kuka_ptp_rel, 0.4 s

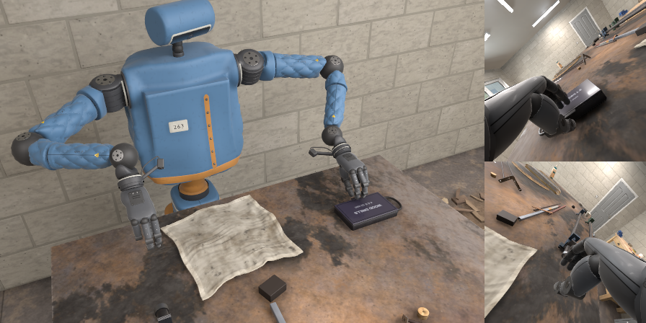R joints 82 54 -80 112 46 -71 62, 571 -245 149, 10 0 -99, 99 0 10, 36, tips 17 21 124, 26 73 124, 6 73 125, -13 40 67. L joints 58 83 -89 113 -20 -31 106, 515 422 40, 47 -1 -88, -88 1 -47, 33, tips 17 -23 124, 26 -71 125, 6 -74 125, -13 -40 67. Torso joints 376. Camera 1427 -300 873, -80 29 -53, 37 93 -5

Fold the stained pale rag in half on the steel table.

R: PTP_REL {A1 -0.96, A2 -4.74, A3 -0.59, A4 -6.49, A5 -0.09, A6 2.21, A7 -2.43}
R: GRIP(35.2)
L: PTP_REL {A1 6.02, A2 -0.88, A3 2.22, A4 5.71, A5 19.93, A6 -5.98, A7 -16.70}
L: GRIP(36.6)
L: SET_middle({middle_x 0.0, middle_y 3.9, middle_z -1.1})
